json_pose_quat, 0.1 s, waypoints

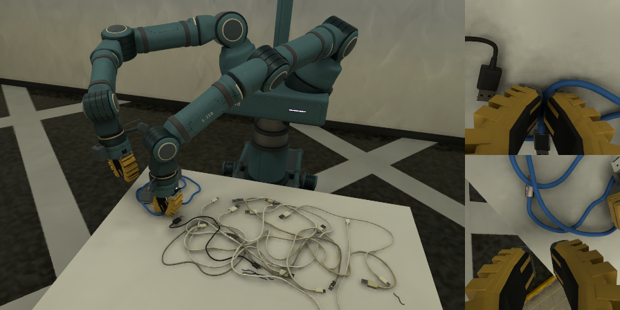R 581 -328 73, 2 21 -98, 45 87 20, 18. L 621 -200 13, 0 0 -100, -22 -97 0, 4. Camera 1243 102 611, -83 -18 -53, -23 97 3
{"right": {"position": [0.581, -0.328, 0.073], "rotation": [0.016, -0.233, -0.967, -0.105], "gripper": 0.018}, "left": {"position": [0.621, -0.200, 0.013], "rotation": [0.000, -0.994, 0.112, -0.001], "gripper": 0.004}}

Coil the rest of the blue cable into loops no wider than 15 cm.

{"right": {"position": [0.580, -0.328, 0.072], "gripper": 0.016}, "left": {"position": [0.621, -0.199, 0.018], "rotation": [-0.001, -0.994, 0.111, -0.002], "gripper": 0.007}}
